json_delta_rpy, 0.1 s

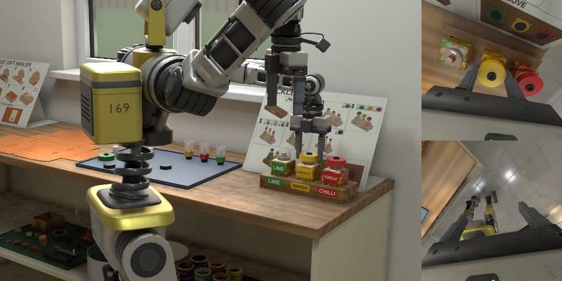R 279 -197 1180, 0 0 -100, 0 -100 0, 110. L 546 132 961, 0 0 -100, 63 -77 0, 54. Base. Camera -405 -1454 1427, 37 90 -23, 93 -37 1

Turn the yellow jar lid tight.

{"left": {"rotation": {"roll": 0.0, "pitch": 0.0, "yaw": -2.5}, "grip": 0.45}}
